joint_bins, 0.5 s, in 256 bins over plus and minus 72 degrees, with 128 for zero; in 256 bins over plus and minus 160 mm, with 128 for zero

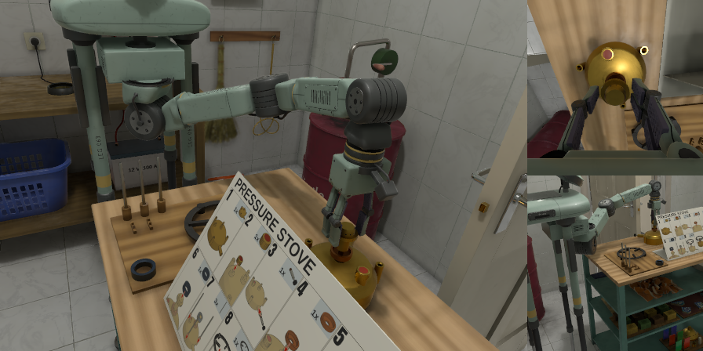R joints -50 108 84 56 78 105 -2, 821 220 154, 0 1 -100, -11 -99 -1, 53. Torso joints 606. Base. Camera 1225 -196 563, -76 43 -49, 46 89 7

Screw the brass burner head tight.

128 131 133 128 122 126 28 112 128 128 128 128
